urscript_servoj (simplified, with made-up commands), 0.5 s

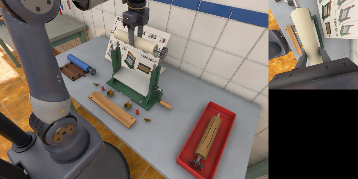R joints 0 19 66 0 94 -90, 491 1 313, 0 0 -100, 100 0 0, 44. Torso joints 393. Camera 42 -352 607, 54 43 -73, 63 -77 2
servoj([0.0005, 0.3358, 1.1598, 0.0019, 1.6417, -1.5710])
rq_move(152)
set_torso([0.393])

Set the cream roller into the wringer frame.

servoj([-0.0033, 0.3612, 1.3531, 0.0018, 1.4225, -1.5677])
rq_move(174)
